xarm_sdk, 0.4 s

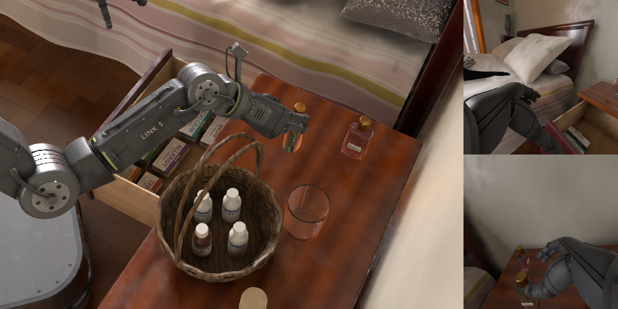R 673 -203 350, 64 38 -67, 52 -86 0, 49, tips 13 8 105, 20 70 105, 5 71 105, -8 33 55, -18 33 50. L 440 204 276, 41 -64 -65, -88 -46 -10, 81, tips 13 10 103, 18 -89 104, 3 -89 105, -11 -90 102, -24 -88 86. Camera 332 -808 1214, 20 52 -83, 96 -29 5
right.set_servo_cartesian([672.9, -203.4, 350.1, 179.9, -48.1, 31.3])
right.set_gripper_position(522)
right.move_thumb(12.8, 8.4, 104.5)
right.move_index(19.8, 70.2, 105.4)
right.move_middle(5.2, 70.7, 105.1)
right.move_ring(-8.5, 33.3, 55.0)
right.move_little(-18.0, 32.9, 50.1)
left.set_servo_cartesian([440.0, 204.2, 276.2, -171.2, -49.1, -68.8])
left.set_gripper_position(850)
left.move_thumb(12.6, 10.3, 103.3)
left.move_index(17.8, -89.0, 104.3)
left.move_middle(3.3, -89.5, 105.3)
left.move_ring(-10.6, -90.1, 102.1)
left.move_little(-23.6, -87.9, 85.7)

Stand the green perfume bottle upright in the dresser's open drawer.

right.set_servo_cartesian([672.8, -203.9, 345.6, 179.8, -48.2, 31.3])
right.move_thumb(13.0, 8.2, 104.5)
right.move_index(19.8, 70.3, 105.4)
right.move_middle(5.1, 70.3, 105.2)
right.move_ring(-8.5, 33.4, 54.4)
right.move_little(-17.7, 32.2, 50.2)
left.set_servo_cartesian([440.1, 204.3, 272.5, -171.1, -49.1, -68.9])
